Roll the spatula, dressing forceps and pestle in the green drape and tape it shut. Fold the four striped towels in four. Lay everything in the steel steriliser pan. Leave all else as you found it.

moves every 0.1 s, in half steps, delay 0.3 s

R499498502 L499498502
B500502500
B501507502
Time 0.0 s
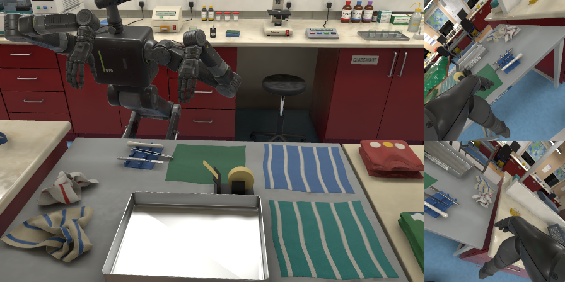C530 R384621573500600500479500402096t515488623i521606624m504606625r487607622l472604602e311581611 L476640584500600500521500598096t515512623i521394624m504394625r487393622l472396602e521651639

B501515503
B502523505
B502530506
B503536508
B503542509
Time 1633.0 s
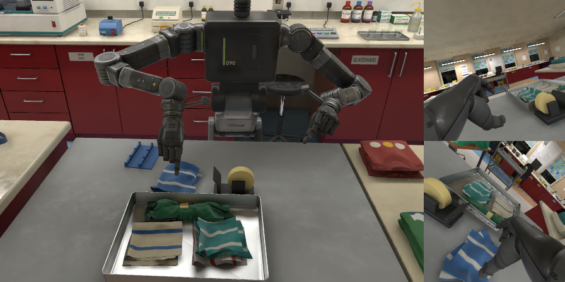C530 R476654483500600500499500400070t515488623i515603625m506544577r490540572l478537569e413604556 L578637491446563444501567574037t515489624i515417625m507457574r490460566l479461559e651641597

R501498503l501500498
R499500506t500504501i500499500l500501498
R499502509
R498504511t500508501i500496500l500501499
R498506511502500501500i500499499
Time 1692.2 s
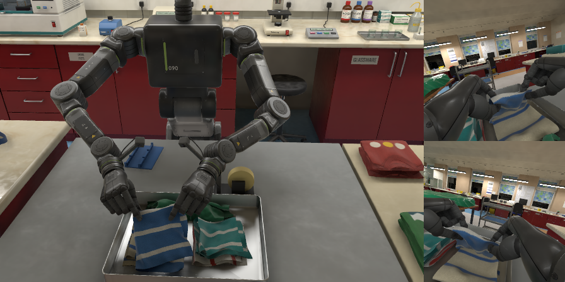C530 R456656423552573456499450414000t515538624i516554625m507545564r490543556l478541551e384619526 L479655423446573458501550587000t515461624i518446625m507455563r490457556l478458551e554634526

R499506513507500500500 L499506513507500500500
R498502511506500501500 L498504511505502499500
R499500506 L499500506
hold
hold
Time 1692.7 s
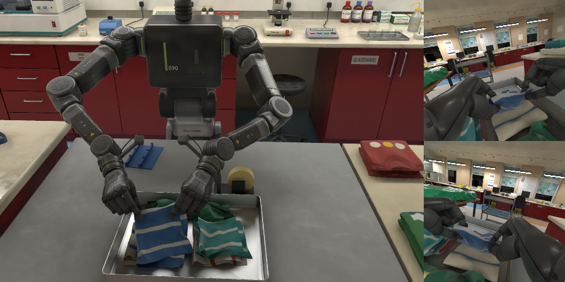C530 R456659428552577464498458409000t515538624i516554625m507545564r490543556l478541551e381615526 L478659428447577465501542591000t515461624i518446625m507455563r490457556l478458551e556633526

hold
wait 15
R501500505501500498500 L501500505502498501500
R501502510503500499500 L500502507503498502500e503496499
R499506513505500499500 L500506512506500501500
R498508515507500500500 L498508515507500500500
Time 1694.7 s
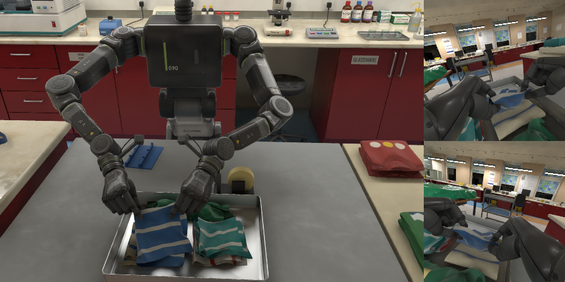C530 R455659428552578465499459409000t515538624i516554625m507545564r490543556l478541551e381614526 L478659428447578466501540591000t515461624i518446625m507455563r490457556l478458551e556633526

R500510516510500499500 L499510518507500500500
R500508516509500501500 L499510518507500500500
R500506516507500500500 L500506516507500500500
R500504512504500500500 L497504512507500500500
R499502506
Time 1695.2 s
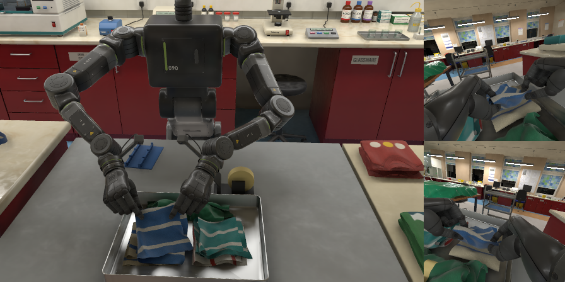C530 R455662431553579469498465406000t515538624i516554625m507545564r490543556l478541551e380613526 L478662431447579470501536593000t515461624i518446625m507455563r490457556l478458551e557633526

hold
hold
L501498503
hold
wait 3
R501498503
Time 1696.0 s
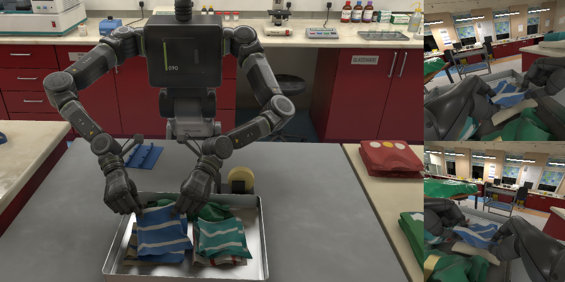C530 R455663433553580471498467406000t515538624i516554625m507545564r490543556l478541551e379612526 L477663433447580473501532595000t515461624i518446625m507455563r490457556l478458551e558633526

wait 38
R501496503r500499501
R500496504t500504499i500497499m500500502r500499502l500500501 L501496503499502502500t501490496i500510496m500500503r500501502l500501501
Rt500497500i499504500m500500504r500498506l501498506 L500496504t500501499i498498499m500501506r500502507l501501503
R500496504m499499508r500497506l500499504 Lt500504501i498495501m500501510r500502508l501502507
Rt500492500i499510500r500498507 Lt501510501i499489501r500501506l500501504
R500496504t500497500i499504500m500500505l500500502 L502496504t501507501i499493501m499500505r500500504
Rt500493500i499507500r500500502 L501496505t500508500i499492500l500500502
R501496505t500497500i500503500m500500502r500501501 Lt500501500i500499500
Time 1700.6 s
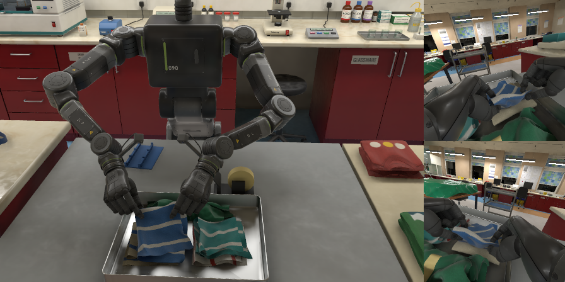C530 R455663434553580471498467406000t515535624i516557625m506544570r490540562l478540556e379612526 L477663433446580473501533595000t515464624i516442625m507457571r490460563l479460556e558633527

R502496508t500494500i500507500l500500502 L500496507t500505500i500495500
R501496510t500498500i500503500 L501496510t500502500i500498500l500500501
R499492513t500495500i499505500 L501492514t500505500i500495500
R500488516t500497500l501499501 L500490516t500502500i500498500
R501484519t500495500i500505500 L501484519t500504500i499495500l501501501
